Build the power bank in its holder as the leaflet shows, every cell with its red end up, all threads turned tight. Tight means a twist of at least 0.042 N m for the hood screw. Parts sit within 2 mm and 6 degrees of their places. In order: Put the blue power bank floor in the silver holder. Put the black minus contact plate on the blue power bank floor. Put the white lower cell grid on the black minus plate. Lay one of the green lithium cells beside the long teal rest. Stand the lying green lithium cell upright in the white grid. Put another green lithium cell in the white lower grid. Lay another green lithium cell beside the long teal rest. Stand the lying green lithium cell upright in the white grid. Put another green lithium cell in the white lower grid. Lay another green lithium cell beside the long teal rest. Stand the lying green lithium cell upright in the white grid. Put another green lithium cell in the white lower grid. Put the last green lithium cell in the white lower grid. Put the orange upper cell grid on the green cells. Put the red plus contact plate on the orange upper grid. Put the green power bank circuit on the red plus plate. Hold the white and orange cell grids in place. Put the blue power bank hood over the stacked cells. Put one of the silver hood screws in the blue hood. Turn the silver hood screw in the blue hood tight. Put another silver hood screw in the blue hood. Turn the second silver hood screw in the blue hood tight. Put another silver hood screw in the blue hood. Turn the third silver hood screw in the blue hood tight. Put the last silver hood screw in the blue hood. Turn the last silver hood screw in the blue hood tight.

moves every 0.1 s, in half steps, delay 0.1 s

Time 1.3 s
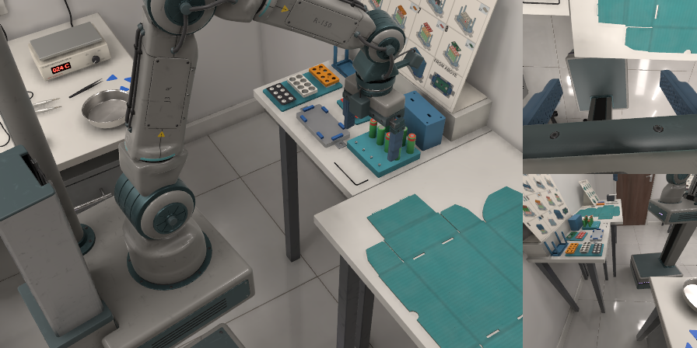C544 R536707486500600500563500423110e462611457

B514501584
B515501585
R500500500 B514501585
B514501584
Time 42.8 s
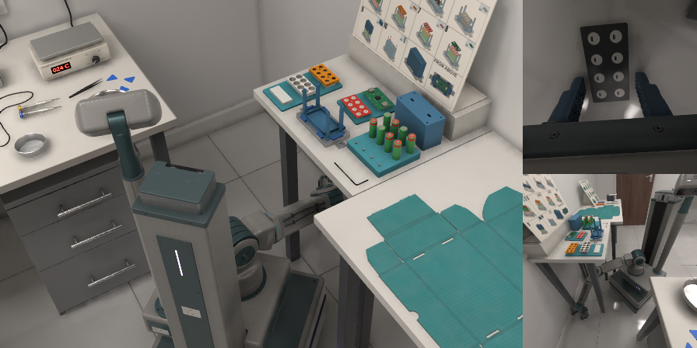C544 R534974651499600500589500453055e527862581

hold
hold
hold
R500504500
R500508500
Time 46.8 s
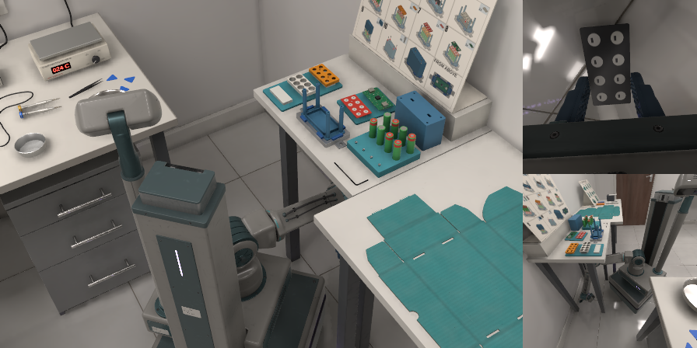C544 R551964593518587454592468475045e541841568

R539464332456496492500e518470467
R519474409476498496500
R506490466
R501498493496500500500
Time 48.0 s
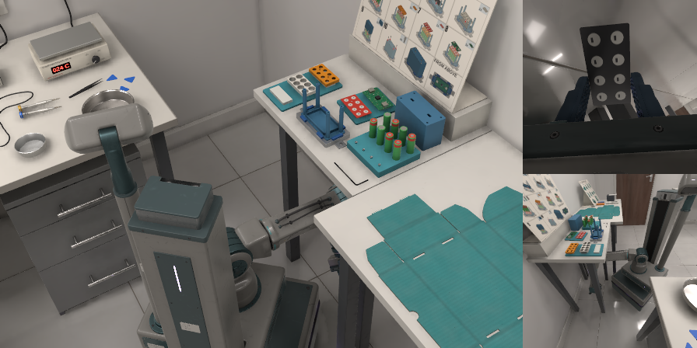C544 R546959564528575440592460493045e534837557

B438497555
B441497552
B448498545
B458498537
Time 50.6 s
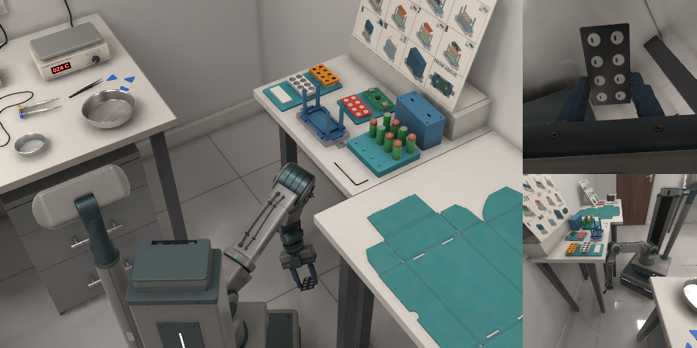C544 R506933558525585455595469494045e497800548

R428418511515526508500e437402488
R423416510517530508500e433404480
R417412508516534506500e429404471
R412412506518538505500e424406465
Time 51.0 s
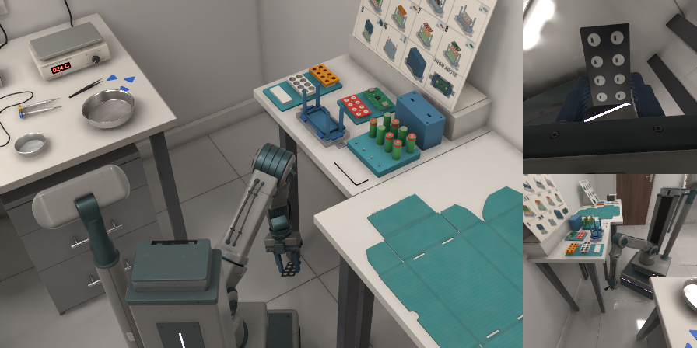C544 R491915561512592462593476472045e483779544

R409416503520542504500e418410457
R407418499521546503500e415414449
R405422496521548501500e409420443
R408426492520546500500e409428439
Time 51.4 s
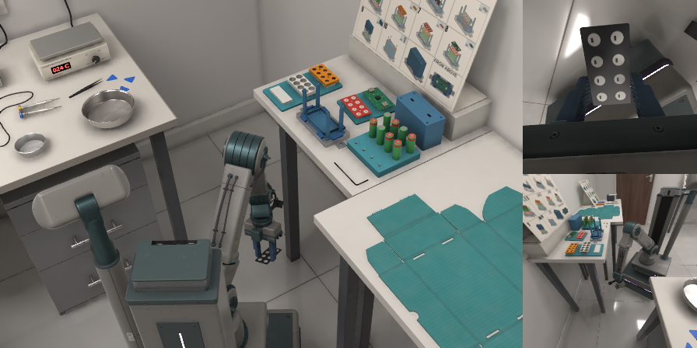C544 R472897561500597474580484442045e465760533

R415436489517544499500e415440436
R428446487514538498500e427452439
R439458489512532497500e439464445
R448464489510528498500e448472449
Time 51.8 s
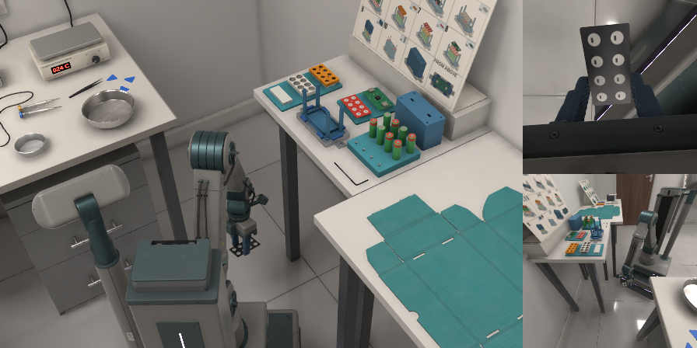C544 R455884558496599487559492419045e449749520

R455470488507526497500e456478454
R462472489507522497500e464480457
R466476489507518497500e471484461
R472480491505516497500e476486463
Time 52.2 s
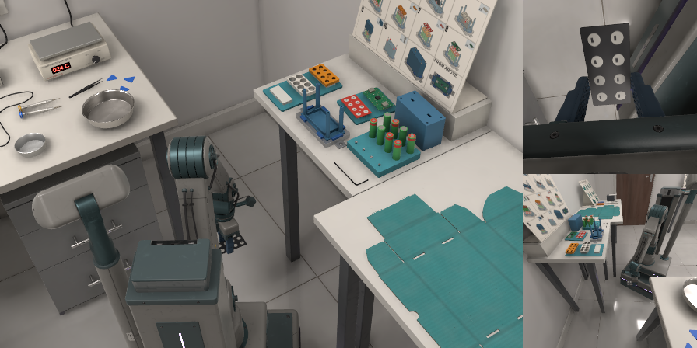C544 R446878556496600494543496410045e441745510

R473484490505516497500e480490467
R476484491505514497500
R479486492503512496500
R483488492501510497500
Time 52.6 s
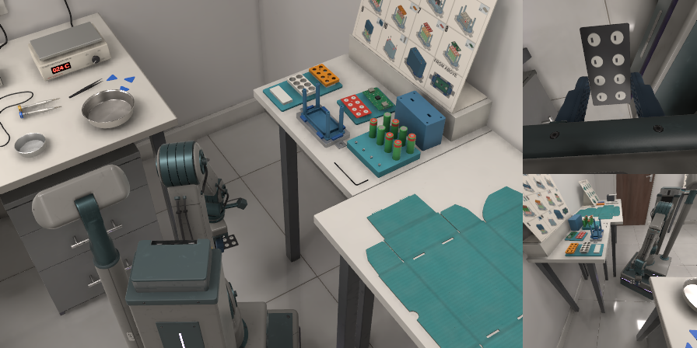C544 R440874554498600498533499406045e438743504

R486490493502508499500
R489492494504506498500
R491494495502506499500e490498487
R494496496502504499500e491498491
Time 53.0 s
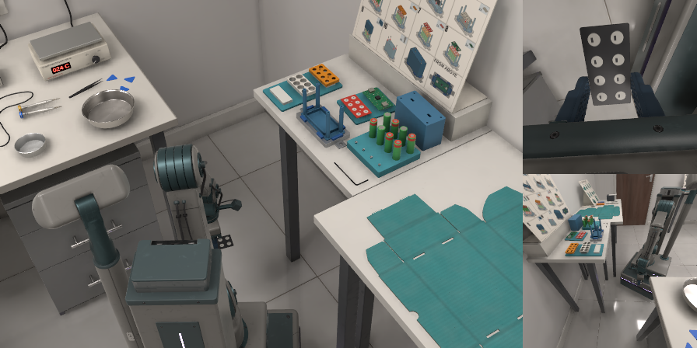C544 R437872552499600500528500404045e437742500

hold
R498498501
hold
hold
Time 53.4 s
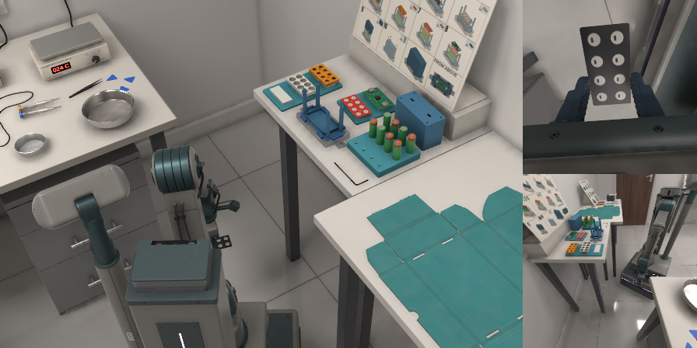C544 R437872552500600500526500403045e437742500

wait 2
R500496500
R500488500e500488500
R500480500e498478501
R500474500e497472504
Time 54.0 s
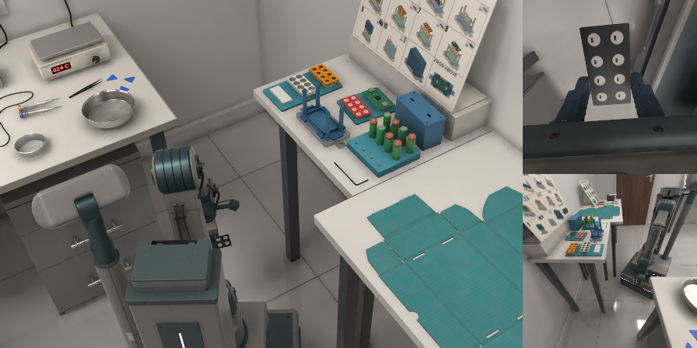C544 R437870552500600500526500404045e437740500

R501470497e498468501
R500462500e500462500
R500456500e501458497
R500450500e504456494
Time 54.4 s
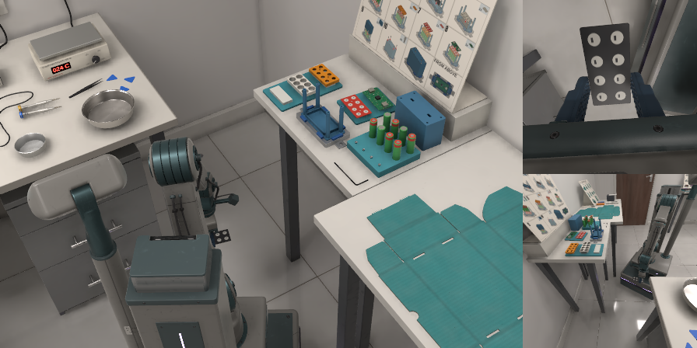C544 R437863552500600500526500404045e437732499

R500448500e505454491
R500450500e502456495
R500456500e500458500
R500460500e499458503
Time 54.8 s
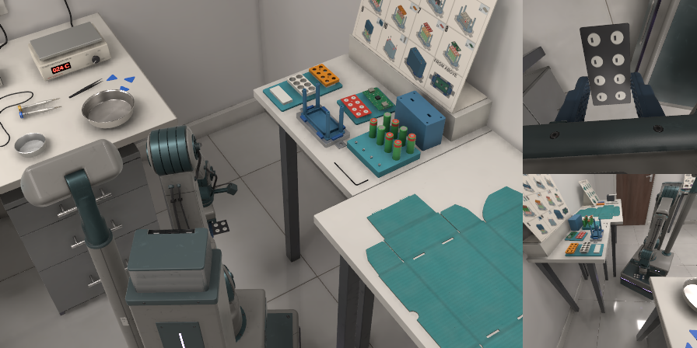C544 R437852552500600500526500404045e437722498

R502460499e499458503
R500458500e499458503
R500456500e500458500
R500456500e502458499
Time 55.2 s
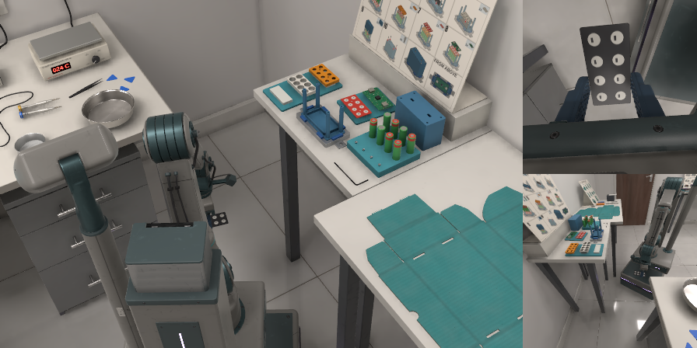C544 R437844552500600500526500404045e437713498

R500458500e500458500
R500456500e500458500
R500458500e498458501
R500458500e499458503
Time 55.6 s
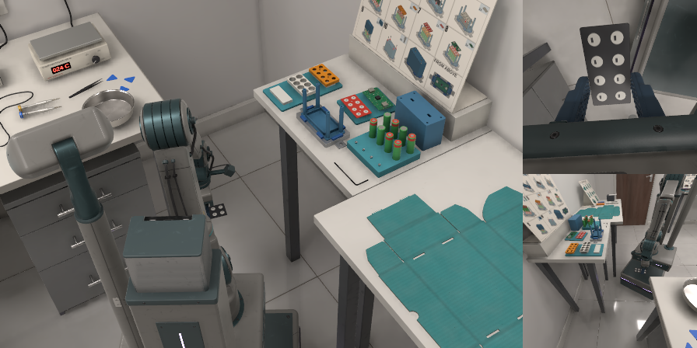C544 R437834552500600500526500404045e437704498

R500458500e500456500
R502456499e500456500
R500458500e499458503
R500456500e500456500
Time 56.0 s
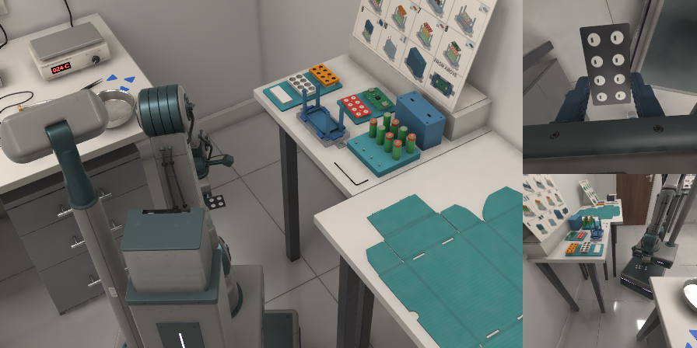C544 R437825552500600500526500404045e437695498

R500456500e500456500
R500456500e499456503
R500456500e499456503
R500454500e502456499
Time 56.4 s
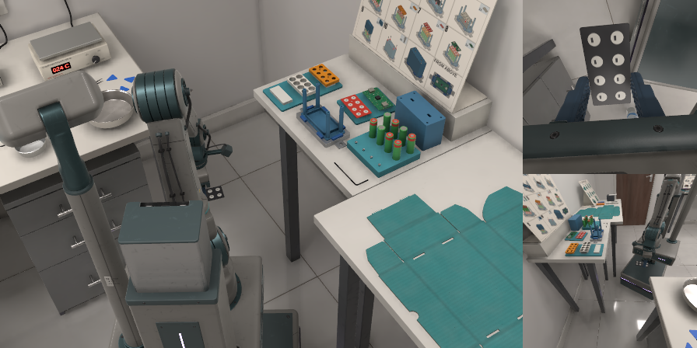C544 R437816552500600500526500404045e437686498

R500456500e502456499
R500456500e499456498
R500458500e498458501
R500456500e500458500
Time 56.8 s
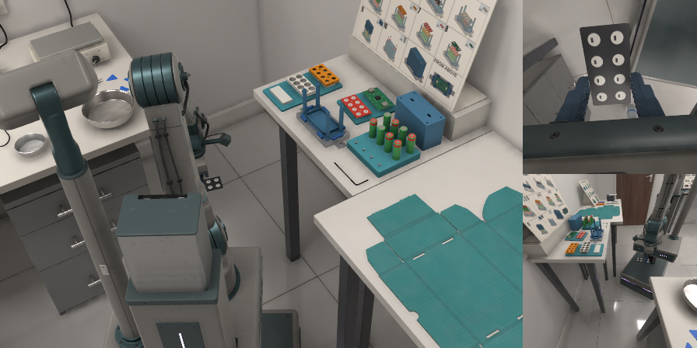C544 R437807552500600500526500404045e437677498

R500458500e499458503
R500454500e500456500
R500456500e500456500
R502456499e500458500
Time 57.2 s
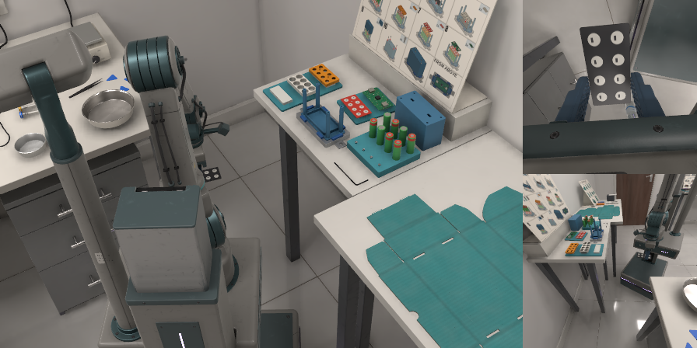C544 R437797552500600500526500404045e437667498

R500460500e499458503
R500458500e501458502
R500458500e501458502
R500456500e500458500
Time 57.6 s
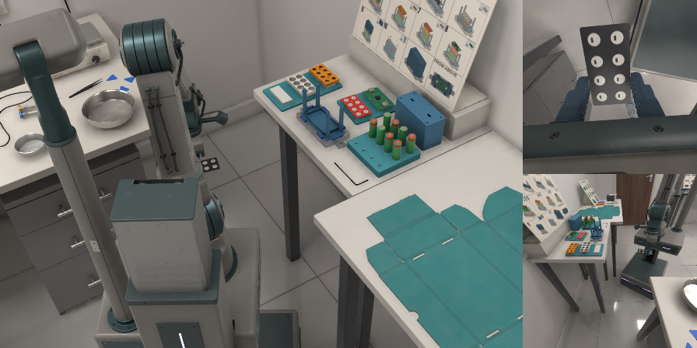C544 R437789552500600500526500404045e437658498

R500458500e498458501
R500458500e500458500
R500458500e500458500
R500460500e499458503
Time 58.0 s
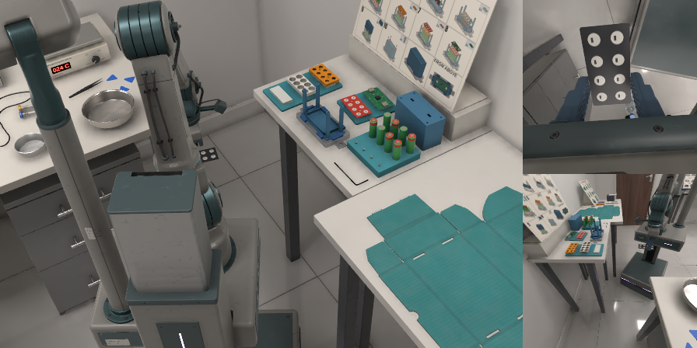C544 R437780552500600500526500404045e437650498

R500466500e495460509
R502474499e494466511
R500480500e498476505
R500486500e500488500
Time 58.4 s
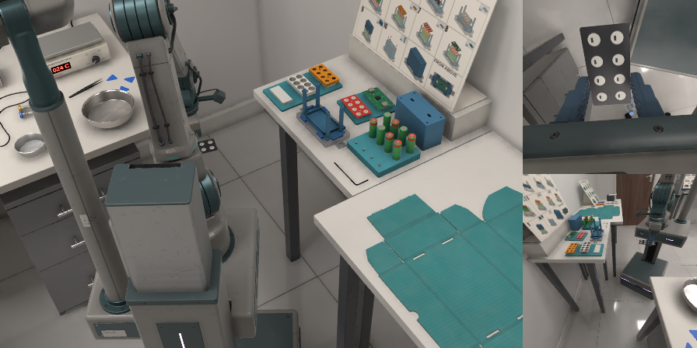C544 R437773552500600500526500404045e436643500

Re501496497
hold
hold
hold
R500492500e500492500
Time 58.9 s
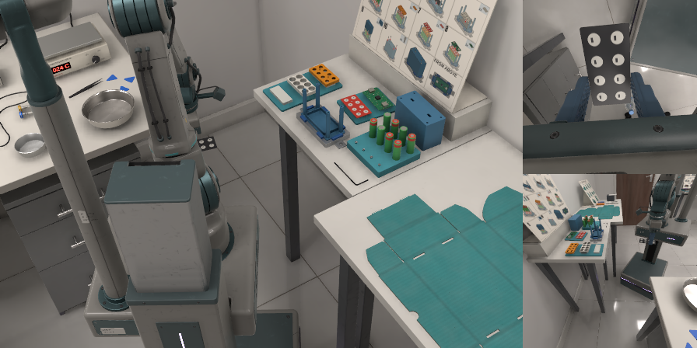C544 R437772552500600500526500404045e437642500

R500478500e500480500
R500464500e502464499
R500452500e504456494
R500446500e504454489
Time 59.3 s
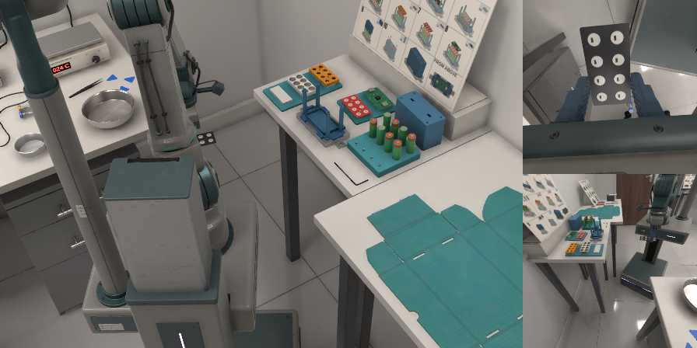C544 R437765552500600500526500403045e437636499

R500450500e502456495
R500454500e502456499
R500456500e500456500
R500456500e500456500
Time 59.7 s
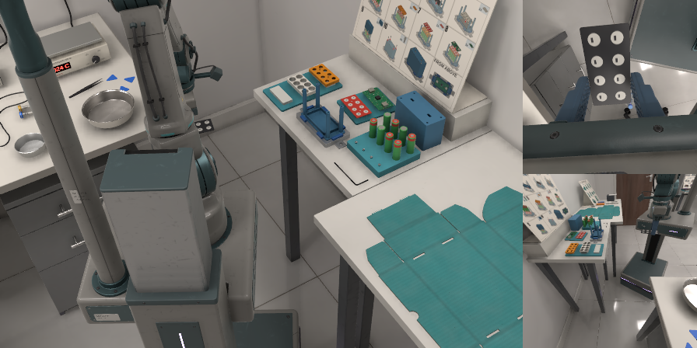C544 R437755552500600500526500404045e437626498

R500460500e499458503
R502460499e499458503
R500462500e496458506
R500472500e494464511
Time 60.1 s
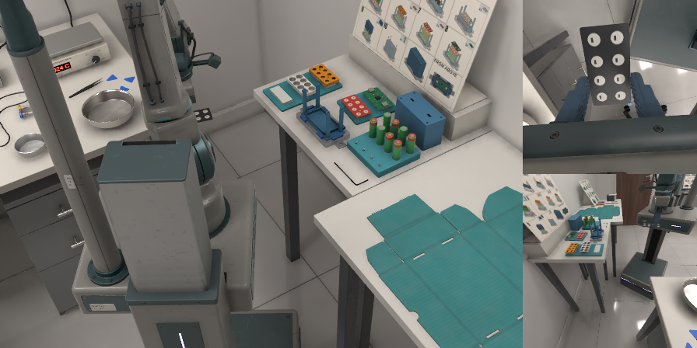C544 R437746552500600500526500404045e437617499

R500488500e496482511
hold
hold
hold
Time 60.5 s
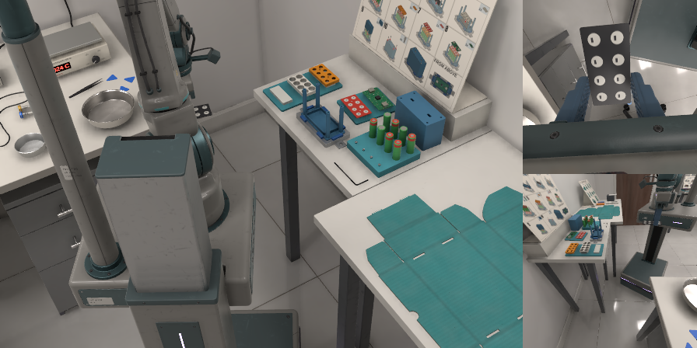C544 R437745552500600500526500404045e437615500

hold
R507490501500506500500
R518484505500512500500
R537480509499520503500
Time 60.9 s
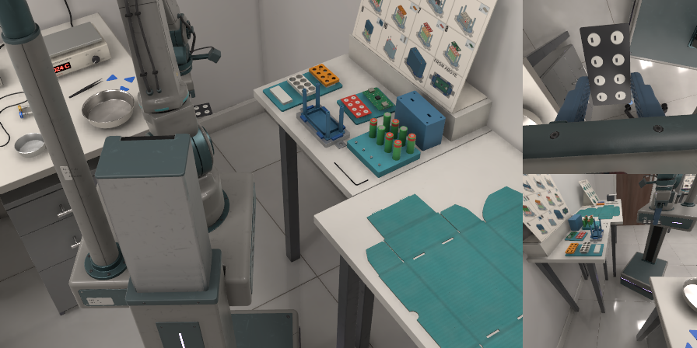C544 R438743552500600500522500403045e438614499

R557482513499526503500
R571484515499532503500
R578486516500536504500
R579490518500536504500
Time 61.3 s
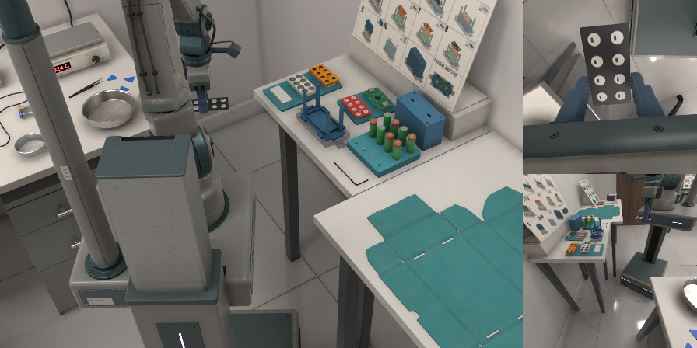C544 R452740556497600500500500400045e441614499

R582492519502536504500
R581494517501536502500
R581496517501536502500
R580496520502536504500
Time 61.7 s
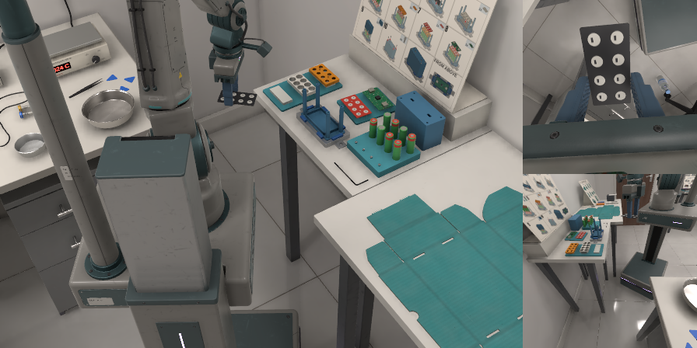C544 R469739560494600502474500403045e444616505

R580498520502536504500
R581498517502536504500
R581500517501536502500
R582500519503536501500
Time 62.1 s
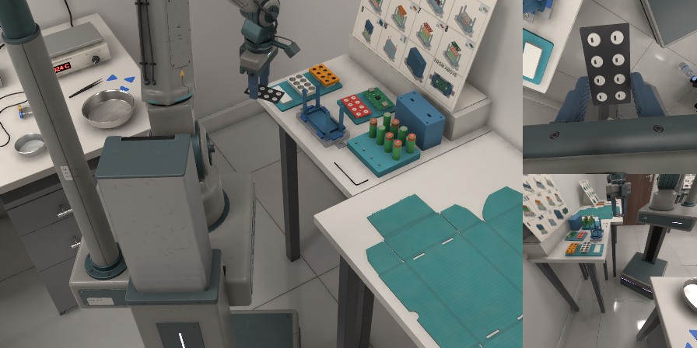C544 R486738564492600504450500414045e449619513

R582502519504536503500
R581504517504536503500
R581506517504536503500
R577506519503536501500
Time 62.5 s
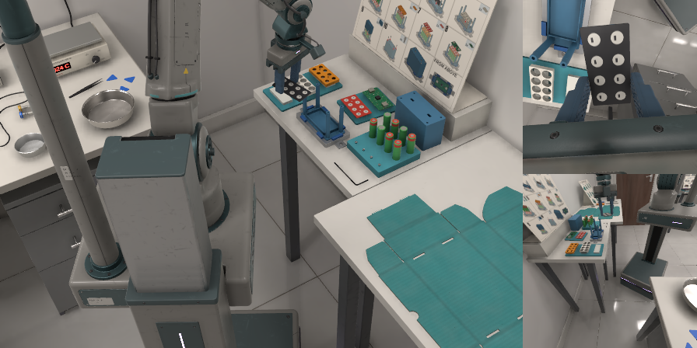C544 R503739569492599509429500430045e455624522

R575508518503534501500
R565512516503530501500
R552514513503524501500
R535514508503518501500
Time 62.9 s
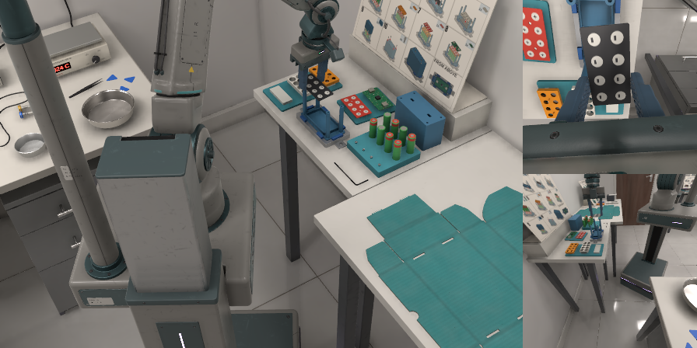C544 R517742572493599512415500447045e461629529

R520512504502512499500
R507508501
hold
hold
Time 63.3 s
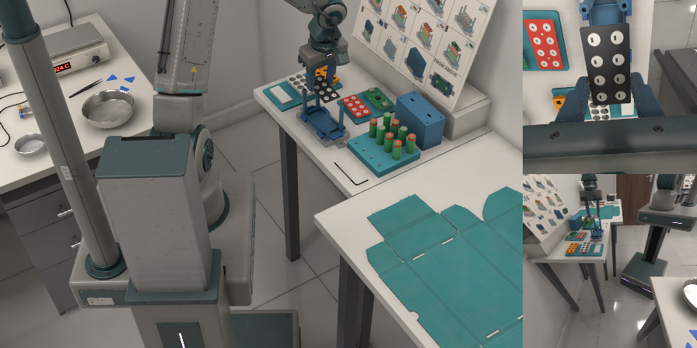C544 R519743573493599513412501452045e463631531

hold
R500512500501500502500
R500526500
R500540500501500502500
R500546500
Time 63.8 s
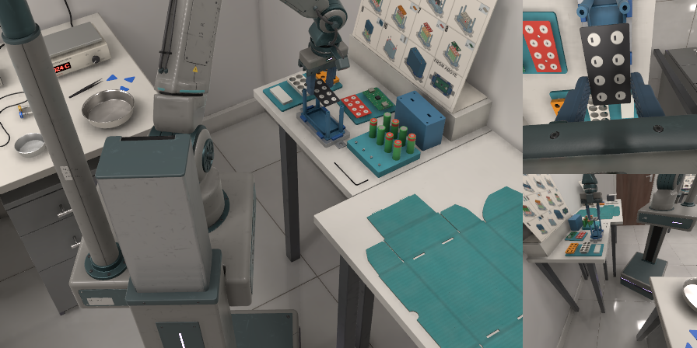C544 R519748573492599513412500452045e465633533

R500550500
R500550500
R498550501
R500548500
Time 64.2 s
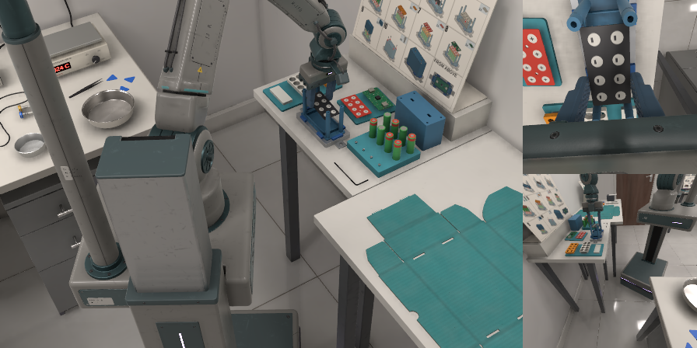C544 R519759573492599514412500452045e469638537

R500540500
R500528500
R499514498
hold
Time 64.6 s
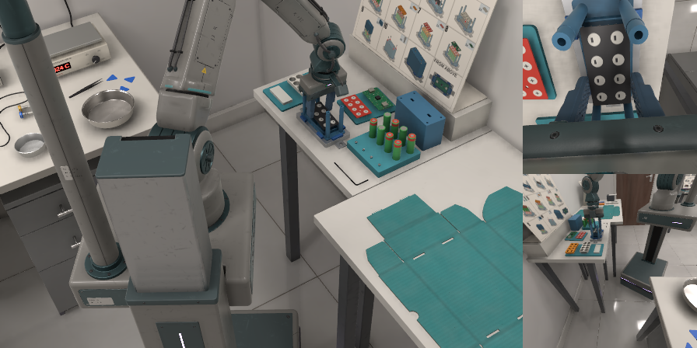C544 R519766573492599513412500452045e471641540

R500500500
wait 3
R501502502
R499506503
R499510503
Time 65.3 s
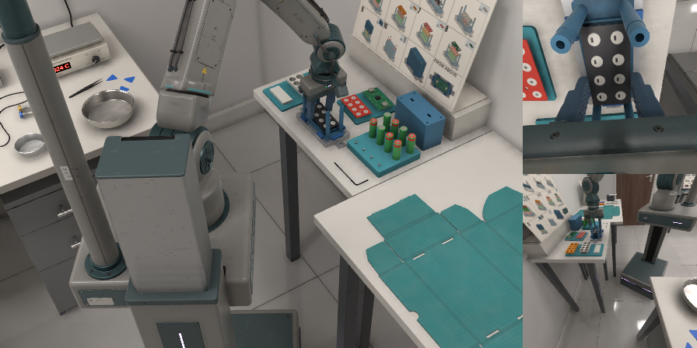C544 R519766573492599514412500452045e472641540

R500512500
R502510499
R501506497
R501502497
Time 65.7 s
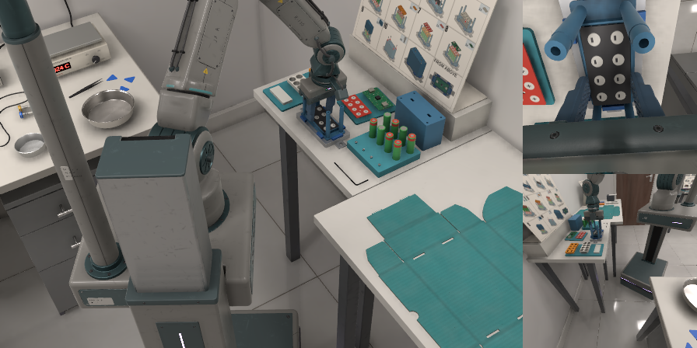C544 R519768573492599514412500452045e472643541

hold
hold
R501500497
hold
hold
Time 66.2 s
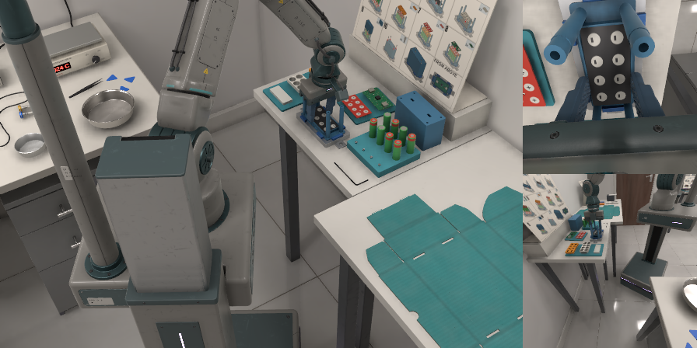C544 R520768573492599514412500452045e473643541

hold
hold
R502500499500500500508
hold
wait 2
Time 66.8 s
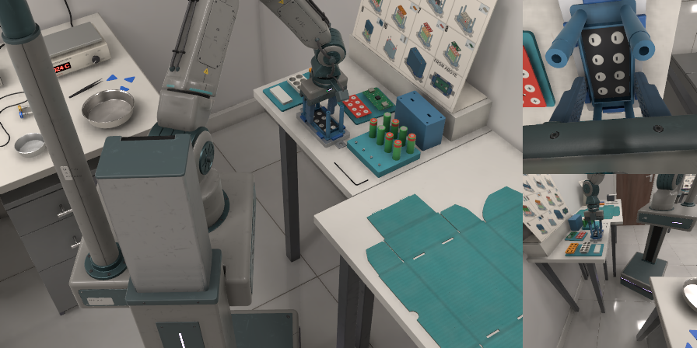C544 R520768573492599514412500452053e473643541

R498492501
R500480500
R500460500
R499438498
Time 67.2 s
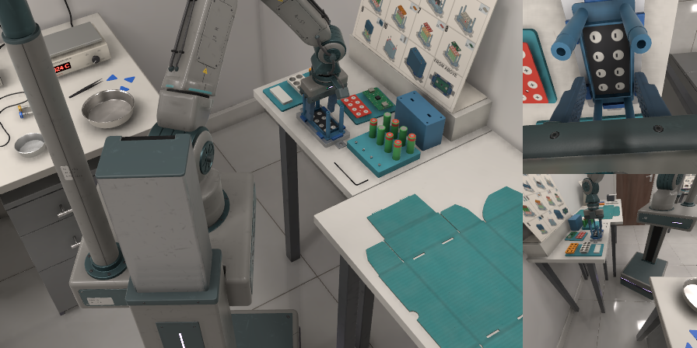C544 R520764573492599514412500452053e471640539

R499426503
R497432512497500499500
R491450537495500498500
R483468568494500496500
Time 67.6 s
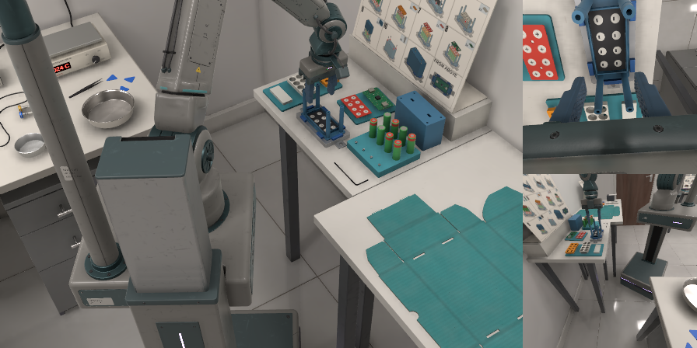C544 R519750576493599512412500452053e465635535

R476488591492500497503
R476506604491500495500
R474524605491500495500
R474538600491498495500
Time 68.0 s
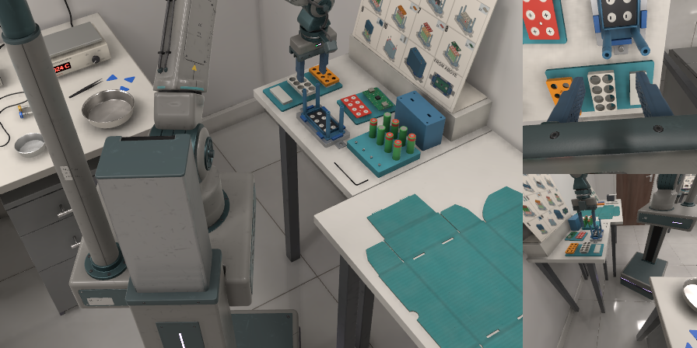C544 R513751596496600506412499452056e458644546

R478550585494498496500
R485558562494500496500
R490554536
R496542515499500498500
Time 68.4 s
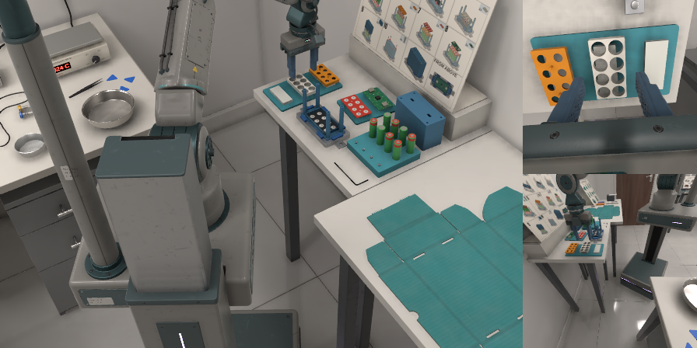C544 R509762610498600501413499451056e456657556

R499526503
hold
R500502500500500500500
hold
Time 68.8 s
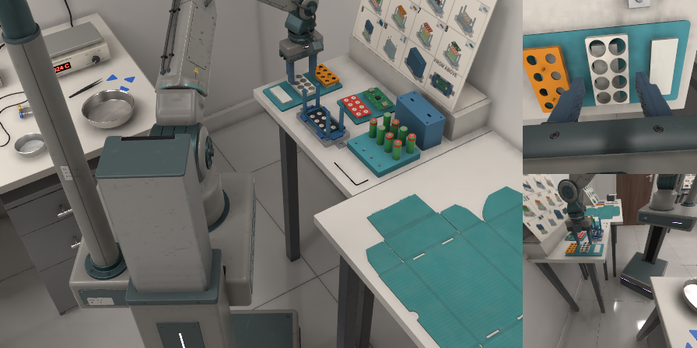C544 R509766610499600501413499451056e457659557

hold
hold
R502510499
R502520499
R500522500
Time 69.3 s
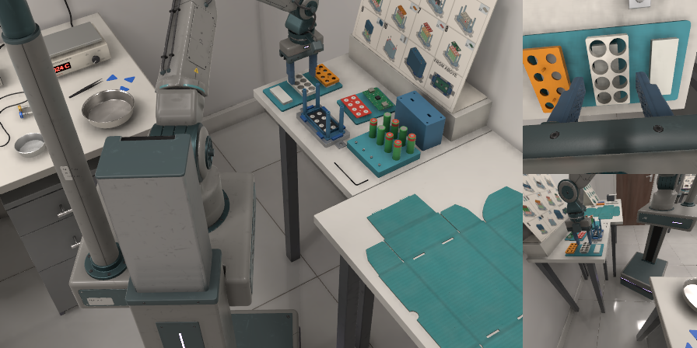C544 R509767610499600501413499451056e457660558

R499518498
R499512498
hold
hold
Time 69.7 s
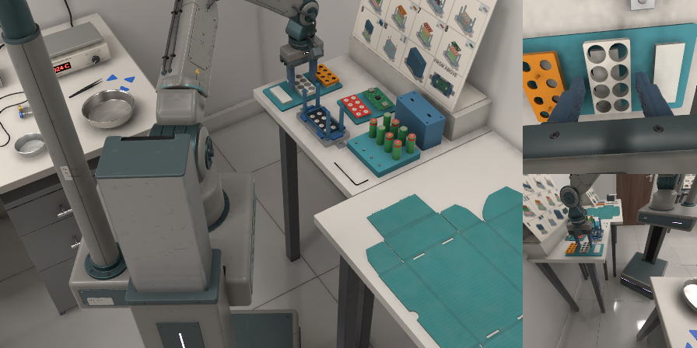C544 R509770610499600501413499451056e457662559

hold
R500500500500500500460
R500500500500500500460
R500500500500500500460
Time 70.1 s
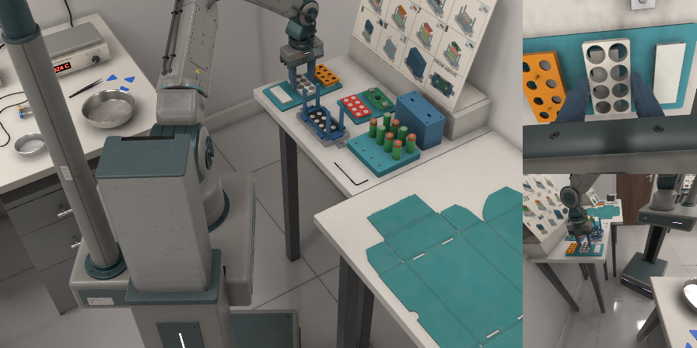C544 R509770610499600501413499451045e457662559

R500500500500500500490
R500492500500500500490
R500478500500500500490
R500456500e487480491
R499434498
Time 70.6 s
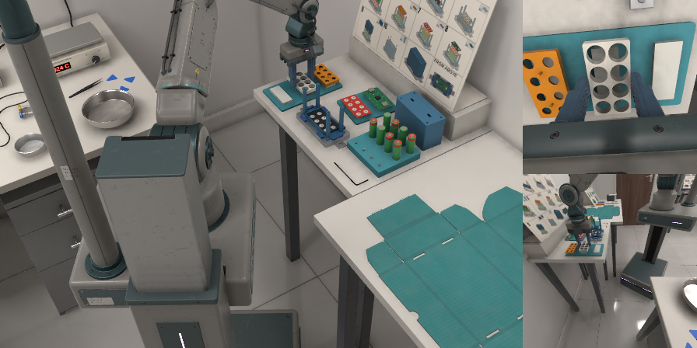C544 R509766610499600501413499451045e456659558

R501424497
R502428495
R507438481
R513446457
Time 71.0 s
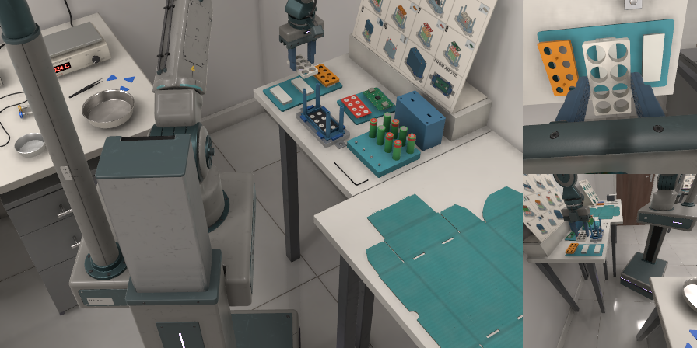C544 R510751608499600501413499451045e454652553

R520456429
R524466409
R525476402
R527484401
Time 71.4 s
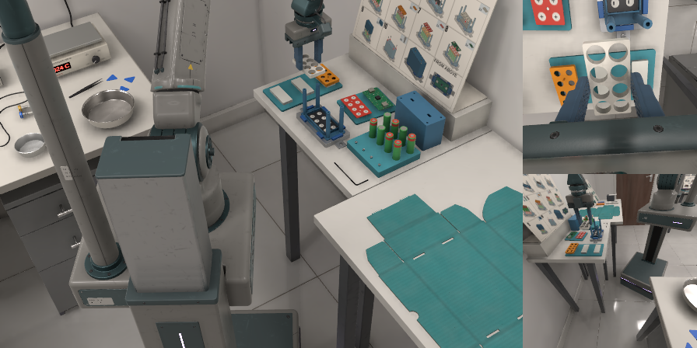C544 R515743591499600501413500451045e455640543

R526490409
R521498422
R515504438
R512506455
